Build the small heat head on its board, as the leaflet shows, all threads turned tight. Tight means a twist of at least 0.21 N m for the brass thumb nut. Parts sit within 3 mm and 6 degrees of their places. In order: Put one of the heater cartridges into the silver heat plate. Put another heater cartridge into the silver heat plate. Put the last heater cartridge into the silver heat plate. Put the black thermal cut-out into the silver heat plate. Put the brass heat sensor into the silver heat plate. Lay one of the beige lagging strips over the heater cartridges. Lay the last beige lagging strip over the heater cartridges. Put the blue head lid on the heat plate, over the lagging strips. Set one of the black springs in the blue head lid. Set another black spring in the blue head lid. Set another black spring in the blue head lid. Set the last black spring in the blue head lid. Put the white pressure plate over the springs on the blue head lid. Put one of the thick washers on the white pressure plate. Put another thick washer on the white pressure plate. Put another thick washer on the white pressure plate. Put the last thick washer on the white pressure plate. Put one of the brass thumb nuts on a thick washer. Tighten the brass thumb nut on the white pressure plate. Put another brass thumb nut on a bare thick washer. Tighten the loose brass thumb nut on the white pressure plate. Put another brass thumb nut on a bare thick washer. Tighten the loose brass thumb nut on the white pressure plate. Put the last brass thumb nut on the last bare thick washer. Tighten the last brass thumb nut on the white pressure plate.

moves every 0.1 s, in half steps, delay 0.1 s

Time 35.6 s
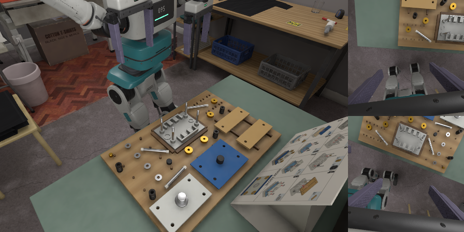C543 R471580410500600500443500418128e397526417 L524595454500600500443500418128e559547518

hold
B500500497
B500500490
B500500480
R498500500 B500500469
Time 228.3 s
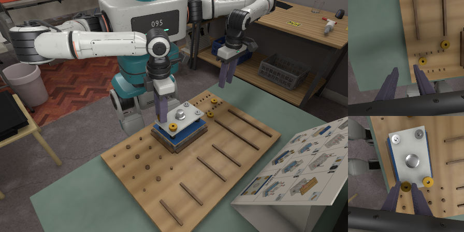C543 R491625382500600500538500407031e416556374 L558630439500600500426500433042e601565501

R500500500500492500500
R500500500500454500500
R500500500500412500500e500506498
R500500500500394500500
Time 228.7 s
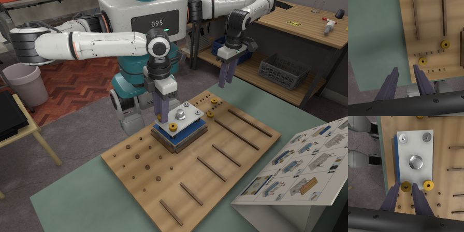C543 R491625382500600500559500420034e416556374 L558630439500600500426500433042e601565501

R500500500500392500500
R500500500500392500500
R500500500498390500500
R498500500498390500500e502508498
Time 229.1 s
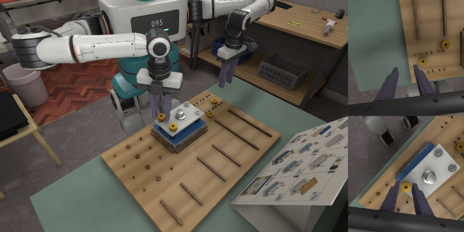C543 R491625382500600500599500490034e416559373 L558630439500600500426500433042e601565501

R500500500500392500500
R500500500500392500500
R500500500500392500500
R500500500500392500500
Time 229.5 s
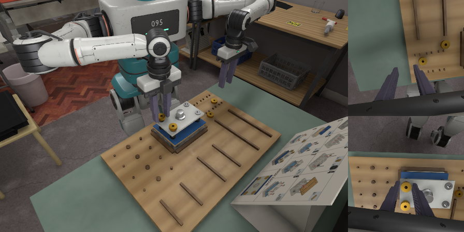C543 R491625382500600500574500567034e417561372 L558630439500600500426500433042e601565501

R500502500500390500500e500504500
R500500500500390500500
R500498500500392500500
R500500500500392500500
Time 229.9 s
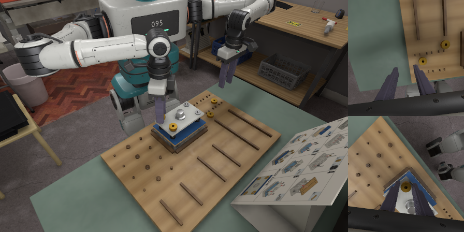C543 R491625382500600500500500600034e417563372 L558630439500600500426500433042e601565501

R500500500500392500500
R500500500500390500500
R500500500500390500500e498502500
R500502500500392500500
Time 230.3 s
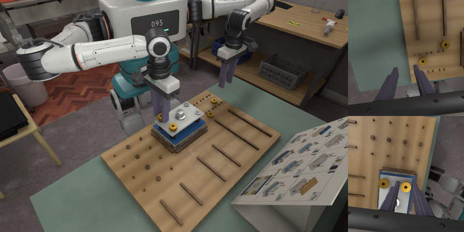C543 R491625382500600500426500567034e417566372 L558630439500600500426500433042e601565501

R500500500500392500500
R500500500500392500500
R500500500500392500500
R500500500500390500500
